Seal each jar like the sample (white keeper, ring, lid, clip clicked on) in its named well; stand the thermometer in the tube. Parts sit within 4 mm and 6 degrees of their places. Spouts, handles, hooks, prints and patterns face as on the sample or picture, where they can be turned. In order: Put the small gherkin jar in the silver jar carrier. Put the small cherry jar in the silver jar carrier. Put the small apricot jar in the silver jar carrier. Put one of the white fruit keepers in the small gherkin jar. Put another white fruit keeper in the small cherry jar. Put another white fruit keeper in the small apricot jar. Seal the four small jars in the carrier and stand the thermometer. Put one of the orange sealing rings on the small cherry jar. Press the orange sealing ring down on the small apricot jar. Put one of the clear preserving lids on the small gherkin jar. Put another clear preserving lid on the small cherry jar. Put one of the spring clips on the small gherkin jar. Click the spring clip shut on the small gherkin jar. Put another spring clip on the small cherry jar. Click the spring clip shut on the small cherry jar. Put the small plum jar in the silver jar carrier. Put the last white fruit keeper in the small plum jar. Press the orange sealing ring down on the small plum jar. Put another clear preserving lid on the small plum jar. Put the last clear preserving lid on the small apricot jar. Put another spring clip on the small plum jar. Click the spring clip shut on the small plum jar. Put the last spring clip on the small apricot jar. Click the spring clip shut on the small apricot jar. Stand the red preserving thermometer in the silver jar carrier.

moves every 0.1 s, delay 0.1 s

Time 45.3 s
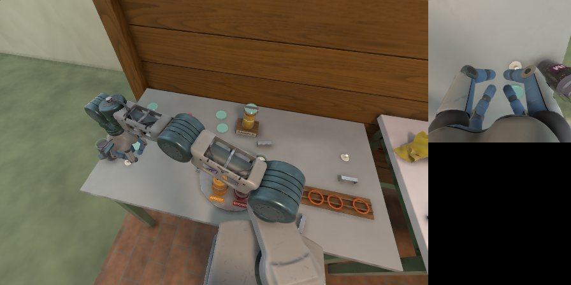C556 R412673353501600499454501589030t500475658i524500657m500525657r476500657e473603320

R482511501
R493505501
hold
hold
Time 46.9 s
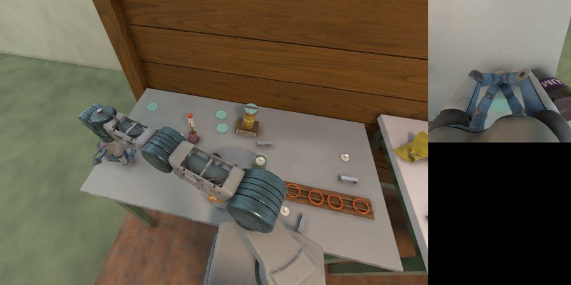C556 R405683354500600500454500589008t500488658i514500657m500516658r486500658e468610319

R513484496t500502499i499500499m500498499r501500499
R528479493t500507498i494500496m500491496r507500496
R541478488500499500500t500507497i492500495m500490496r508500495
R549479486e553472497
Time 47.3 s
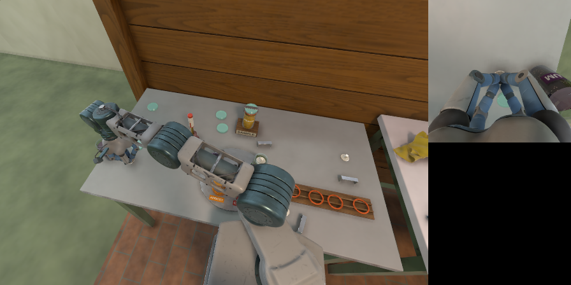C556 R413676352500600501454499589006t500489657i513500657m500514657r487500657e481601320

R551481484499499500500m500493497e552474495
R551483484t500505498r506500497e550474492
R552483484499499499500e549473488
R552483484499498499500e548474486
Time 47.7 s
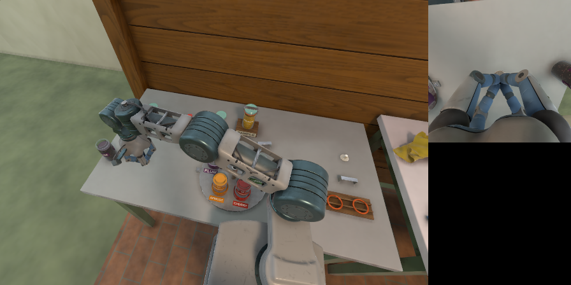C556 R434668346499600501453499588005t500490657i512500657m500514657r488500657e502589316

R552482485e548473484
R552483485t500505497i493500496m500493496r507500496e545475483
R551483485499499499500t500504501i497500501m500498501r503500501
R551483484m500498501
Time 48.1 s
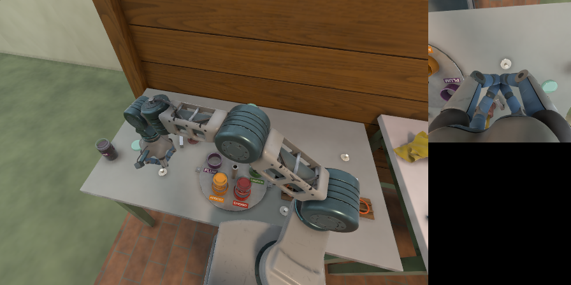C556 R456661339500600501452499588002t500490657i512500656m500511656r488500656e522578308

R552483485499498499500t500504500m500497501r504500501
R552483485i493500499m500494500r507500499
R550483485t500505498i496500498m500497499r504500498
R532489490t500508496i492500496m500493496r509500495
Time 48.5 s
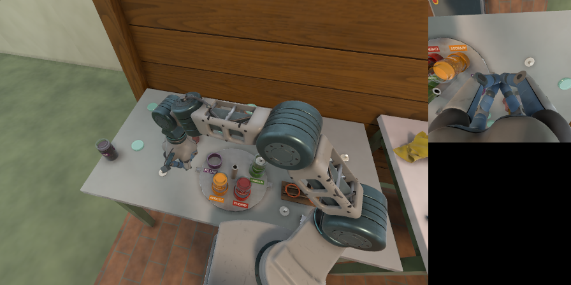C556 R478654333500600501450499587002t500490659i512500659m500511659r488500660e540567298

R512496497i492500495r509500495
hold
Rt500506497i492500496r508500496
hold
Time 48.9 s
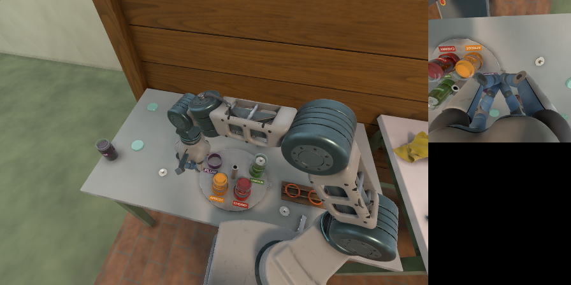C556 R483652331500600500450500586001t500491659i512500659m500511658r489500659e543565297

R499499500t500505497i493500497m500495497r507500496
R493495502t500499498i500500498m500500498r500500497
R486496504t500487500i509500498m500509499r491500498
R474506507t500486499i513500499m500513500r486500499
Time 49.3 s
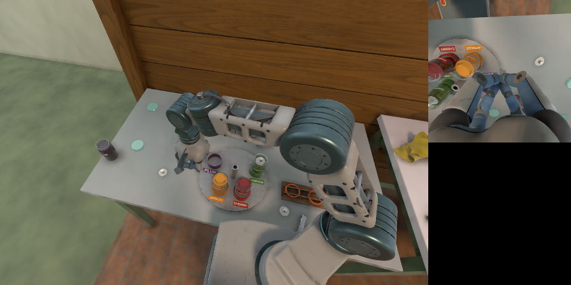C556 R481651332500600500450500586004t500489658i513500658m500512657r487500658e541566298

R464517509500499500500t500487499r488500500
R459524510t500494499
R459527510501499501500m500503500r498500500
R460528510501498501500
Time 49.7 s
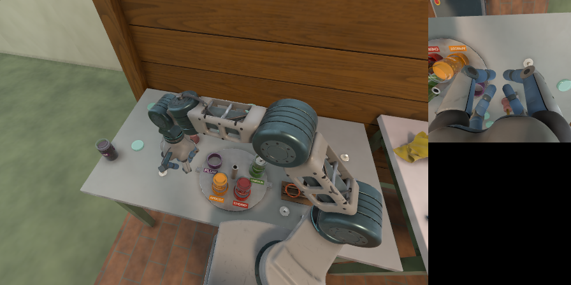C556 R467658335501600499449501586030t500475657i524500658m500524658r475500657e526575306

R460528510t500501500e464529515
R462529510
R468528509500499501500
R477524506
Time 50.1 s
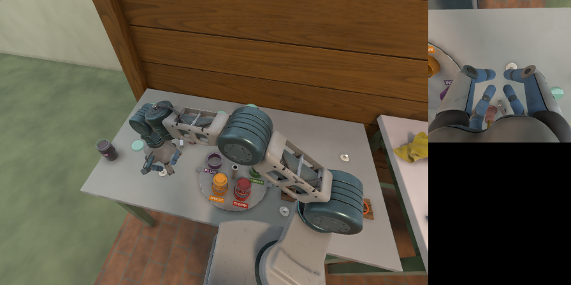C556 R450671339501600500448501585030t500476657i525500658m500524658r475500657e512587312

R486518504
R494509501
hold
hold
